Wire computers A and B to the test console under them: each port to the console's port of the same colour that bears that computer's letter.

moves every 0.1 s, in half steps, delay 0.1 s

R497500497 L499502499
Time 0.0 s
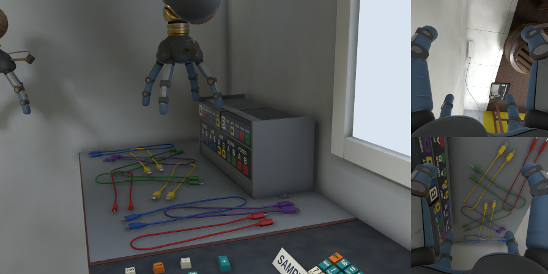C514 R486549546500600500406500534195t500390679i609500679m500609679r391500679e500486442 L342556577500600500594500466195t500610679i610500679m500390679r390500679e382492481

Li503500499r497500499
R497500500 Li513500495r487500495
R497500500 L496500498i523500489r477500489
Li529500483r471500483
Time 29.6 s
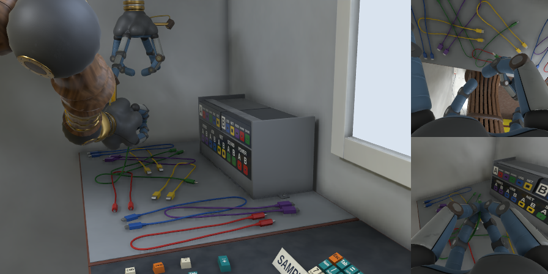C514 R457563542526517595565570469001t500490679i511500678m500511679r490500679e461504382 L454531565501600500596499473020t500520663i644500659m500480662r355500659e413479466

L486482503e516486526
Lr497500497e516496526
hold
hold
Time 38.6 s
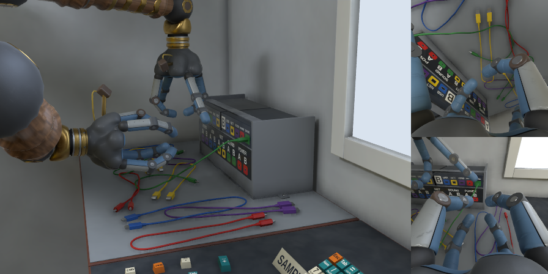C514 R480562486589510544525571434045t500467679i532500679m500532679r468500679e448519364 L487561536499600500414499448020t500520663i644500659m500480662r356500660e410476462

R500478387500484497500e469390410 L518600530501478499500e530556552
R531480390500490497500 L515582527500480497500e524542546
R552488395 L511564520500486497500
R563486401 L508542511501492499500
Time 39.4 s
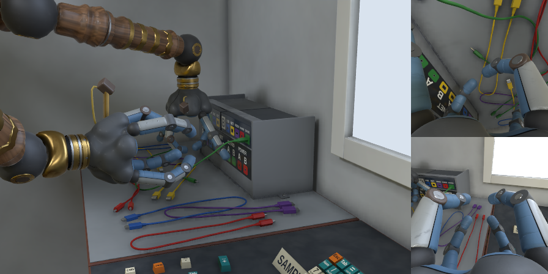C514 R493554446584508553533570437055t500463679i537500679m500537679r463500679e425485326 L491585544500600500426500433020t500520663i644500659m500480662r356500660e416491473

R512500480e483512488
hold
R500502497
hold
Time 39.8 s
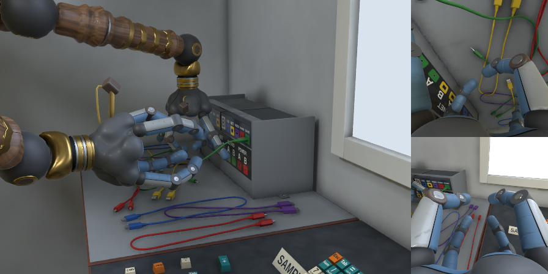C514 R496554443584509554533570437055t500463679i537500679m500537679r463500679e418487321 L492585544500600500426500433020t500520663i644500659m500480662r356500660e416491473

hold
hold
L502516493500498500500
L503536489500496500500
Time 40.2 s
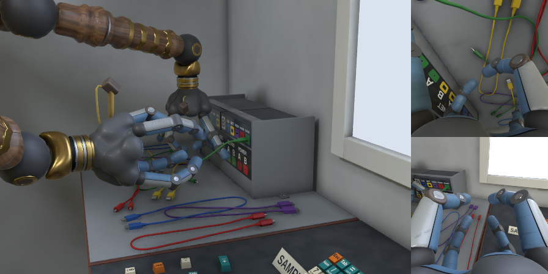C514 R495554443584509553533570437055t500463679i537500679m500537679r463500679e417487321 L492585544500600500426500433020t500520663i644500659m500480662r356500660e416491473

L505556485500496500500
L506566480500496500500
L506562480499496499500e505530520
L506552486500496497500e505524520
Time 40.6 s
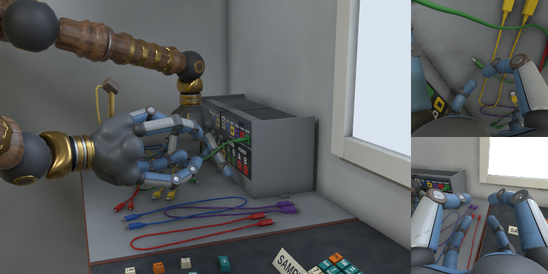C514 R496554443584509553533570437055t500463679i537500679m500537679r463500679e418487321 L493597541499600500428499430020t500520663i644500659m500480662r356500660e416498474

L503536489e507518519
L500526494
L500520497
L499518499t500497500i502500498m500502500r498500498
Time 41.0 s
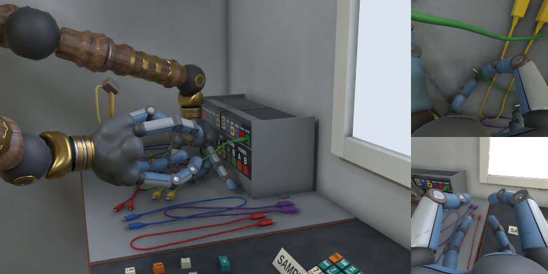C514 R496554443584509553533570437055t500463679i537500679m500537679r463500679e418487321 L494605539500600500429500429020t500520663i644500659m500480662r356500660e416502475

L499514499t500495500m500504500
Lm500504500r498500498
L497508500t500495500i502500498m500505500
Lt500495500m500505500
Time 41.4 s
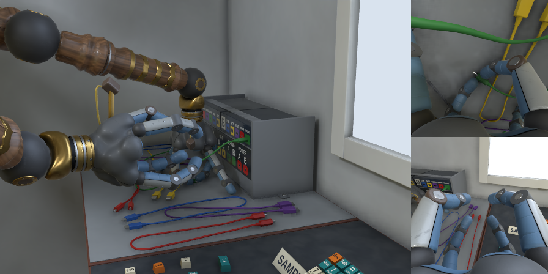C514 R496554443584509553533570437055t500463679i537500679m500537679r463500679e417487321 L494607539500600501429500429012t500515663i644500660m500483663r356500659e415504476

L497508500m500505500
Lt500499499m500502498
Lt500497496i499500500m500507494r501500501
L499506499t500494494i496500503m500511491r505500505
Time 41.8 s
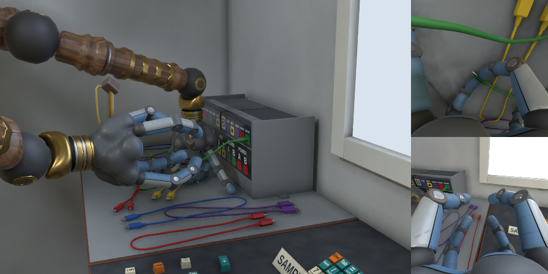C514 R495554443584509553533570437055t500463679i537500679m500537679r463500679e418487321 L494607539500600501429501429008t500512663i643500660m500485663r356500659e415504476

L499496499t500493495i493500506m500512492r510500508
L497486500i492500506m500511493r509500508
L497478500i493500505r508500506
L499472499t500494496i495500504m500508494r508500506
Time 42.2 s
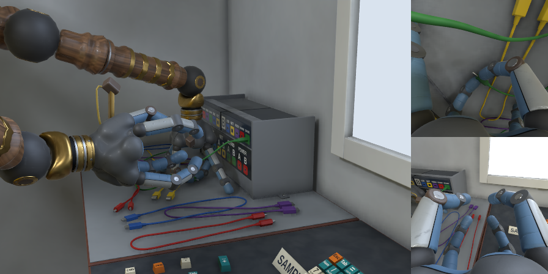C514 R496554443584509553533570437055t500463679i537500679m500537679r463500679e418487321 L494605539500600500429500429006t500512662i635500667m500487661r363500665e415503475

L499464496t500497498i493500505m500505497e511472506
L497456497i494500504m500503498
L489440500i498500501
L474430505t500497498i501500499m500504497
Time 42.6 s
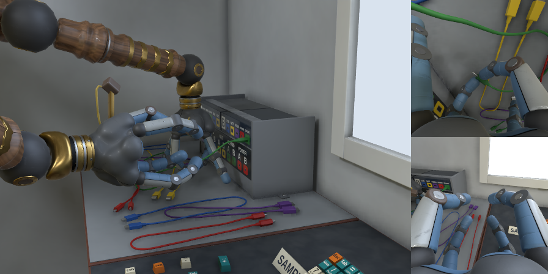C514 R496554443584509553533570437055t500463679i537500679m500537679r463500679e417487321 L493596540501600500429500429007t500512662i626500673m500486662r370500671e415498473

L447434514500494503500m500505497
L425444522501488501500t500496497m500507496e493466481
L423456518501470501500m500508495e491462479
L435462510501450501500t500494496m500509494
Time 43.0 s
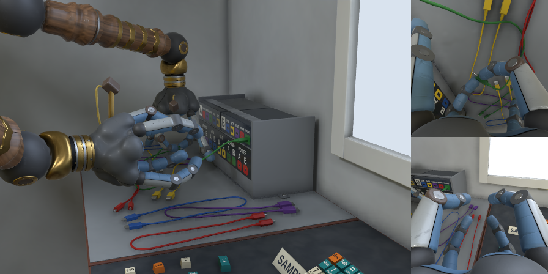C514 R496554443584508553533570437055t500463679i537500679m500537679r463500679e417487321 L481582543501600500434501425006t500512662i624500674m500486662r370500671e412491466

L452470505500438503500t500493495m500510493
R499502499 L466472502500436503500t500493494m500511492
R489504508500496500500e499520501 L467476501500434503500e506478503
R474504519500490500500e487532495 L466476499501434501500t500492494e501474501
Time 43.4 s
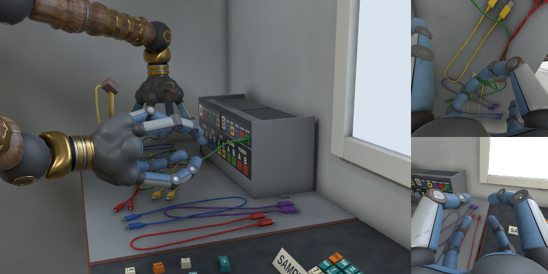C514 R495554443584509554533570437055t500463679i537500679m500537679r463500679e418488321 L471575545500600500475500403006t500512662i624500674m500487662r370500671e409485461

R454506536499484501500e501522504 L466474499500434500500t500493495
R439508552499480501500 L467472501500436500500
R426510568499474501500 L470474501501436501500
R416512577497470503500 L469476499500436503500
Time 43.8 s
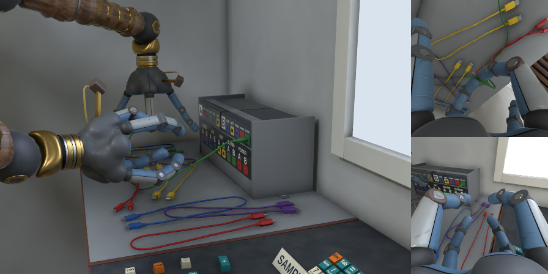C514 R484555453577510564540570441055t500463679i537500679m500537679r463500679e415492320 L464569546501600500525500403006t500512662i624500674m500487662r370500671e407479458

R412514579497468503500 L469474499499436501500e504478504
R411514580497466503500 L467474501500436500500e503474503
R411514580497466503500 L468474498501434501500e501478501
R411512580497466503500 L469474499501434501500e503482503
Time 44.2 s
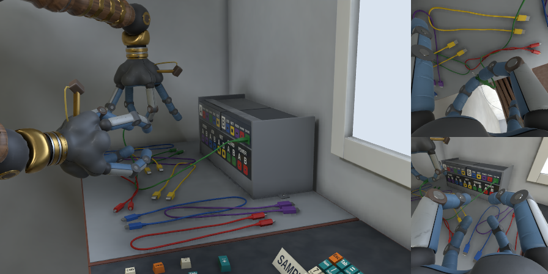C514 R465558472559513580552569450055t500463679i537500679m500537679r463500679e422494325 L457563546501600500568500427006t500512662i624500674m500487662r370500671e405475456

R411512580497466503500 L470476501500436500500e507482510
R412514579497468503500 L477484502499440501500e512488516
R424512570498472504500 L504506507500456503500e522506523
R435506559497474503500 L531526509501474501500
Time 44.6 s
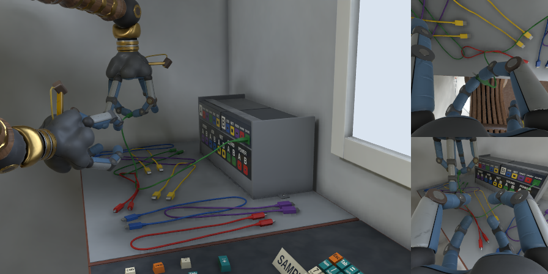C514 R445560491539516591561569462055t500463679i537500679m500537679r463500679e433498335 L452559547500600500594500465006t500512662i624500674m500487662r370500671e403471454

R452508543497480503500 L535536508500488500500
R468508528499488501500 L530530505
R483502511500494500500 L516516502
Lt500495497m499507496r501500500
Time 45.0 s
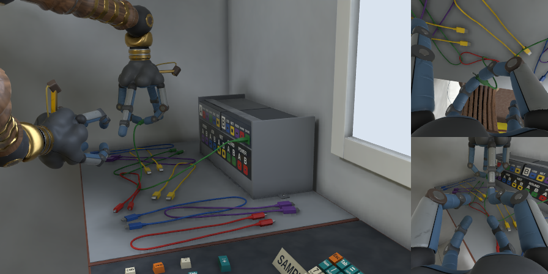C514 R435562500528517594564570468055t500463679i537500679m500537679r463500679e440499343 L459566549499600500596501473006t500512662i624500674m500487662r370500671e407476458

Lt500496497m499506496
Lt500497498m500504498
Lr504500502
Lm500505497r506500503
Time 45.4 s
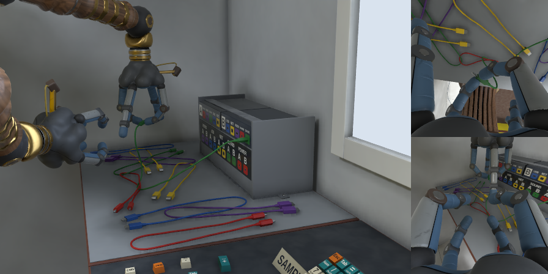C514 R435561500527517595565570469055t500463679i537500679m500537679r463500679e441499344 L459566549500600500596500473007t500512662i624500674m500486662r372500671e407476458

Lr506500503
R502504496 L500500497r506500503
Lr505500502
Lr505500502
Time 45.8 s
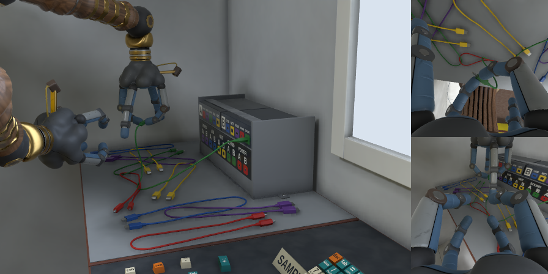C514 R435562500527517595565570469055t500463679i537500679m500537679r463500679e441499344 L460566549500600500596500473007t500512662i624500674m500486663r379500675e407476458

L499500499
hold
R506498500
R517492503 Li506500496m500505497r499500500
R534484506 Lt500497498i507500496r498500499
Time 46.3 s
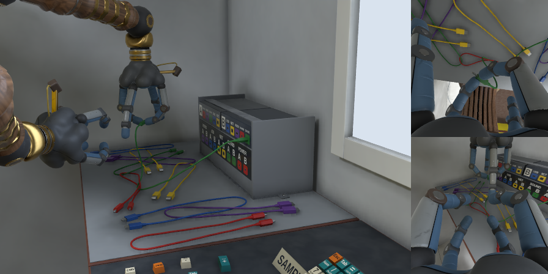C514 R436561501527517595565570469055t500463679i537500679m500537679r463500679e441499344 L459566549500600500596500473007t500512662i624500674m500486663r383500676e407476458

R549476511 Li507500495m500504497r497500499
R554476534 Li506500496r497500499
R548484565
R542494599 Li499500500r498500499
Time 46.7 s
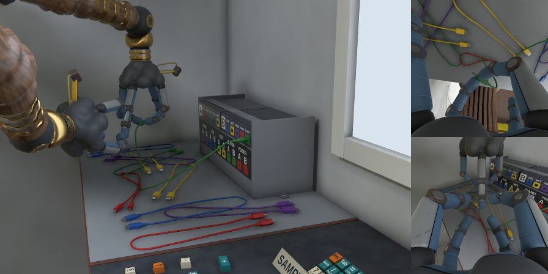C514 R447556507527518595565570469055t500463679i537500679m500537679r463500679e445494347 L459566549500600500596500473007t500512662i631500669m500486663r379500675e407476458

R540498625 Li500500499
R531502619t500505500i495500500m500495500r505500500 Li500500499
R519508584 Li496500502r499500499
R512516550t500505500i495500500m500495500r505500500 Lt500498498i493500504
